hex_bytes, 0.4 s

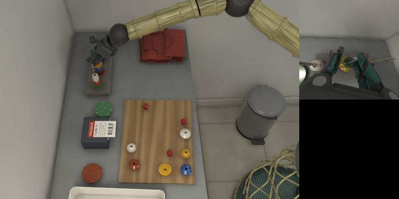R -265 1089 946, -59 79 17, 27 0 96, 41. Base. Camera 1234, -1 84 55, 100 1 0

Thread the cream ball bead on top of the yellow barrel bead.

65C71D568800800800A20800800800
